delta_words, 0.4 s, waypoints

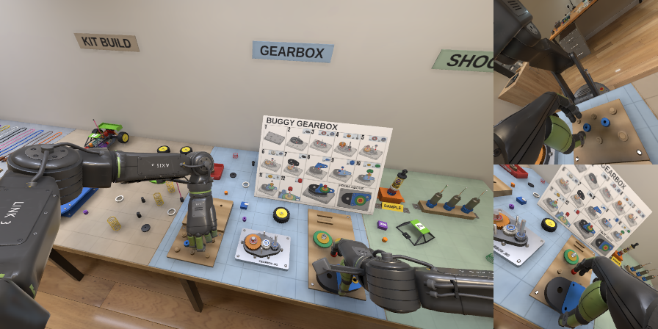R 236 560 239, 0 100 -1, 21 1 98, 84, tips 15 -3 125, 24 96 125, 6 97 125, -10 40 66, -21 39 60. L -134 567 332, 1 100 1, -7 -1 100, 24, tips 15 -27 124, 24 -66 125, 6 -66 126, -10 -40 66, -21 -39 60. Base. Camera 626, 0 65 76, 100 0 0

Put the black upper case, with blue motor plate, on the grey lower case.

R right 0 open 1t500500500i500500500m500500500r500499500l500500500 L left 2 down 7 ccw 2 open 1t500500500i500500500m500500500r500500500l500500500 B500500500
